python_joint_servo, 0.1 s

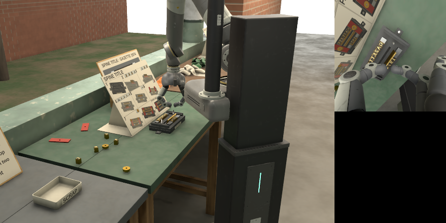R joints -45 30 -28 135 31 27 81, 412 122 893, 0 0 -100, -23 -97 0, 8, tips 0 -20 157, 30 120 161, 0 12 158, -30 122 159. Torso joints 816. Base. Camera -1080 676 1462, 88 -31 -35, -33 -94 0
arm.servo_j([-0.789, 0.521, -0.495, 2.349, 0.540, 0.467, 1.417])
arm.gripper.move(0.008)
arm.move_thumb(0.000, -0.020, 0.157)
arm.move_index(0.030, 0.120, 0.161)
arm.move_middle(0.000, 0.012, 0.158)
arm.move_ring(-0.030, 0.122, 0.159)
torso.move(0.816)
base.move(0.000, 0.000, 0.000)

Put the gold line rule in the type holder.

arm.servo_j([-0.863, 0.558, -0.553, 2.358, 0.669, 0.473, 1.656])
arm.gripper.move(0.014)
arm.move_thumb(0.000, -0.020, 0.158)
arm.move_index(0.030, 0.125, 0.156)
arm.move_middle(0.000, 0.018, 0.160)
arm.move_ring(-0.030, 0.125, 0.157)
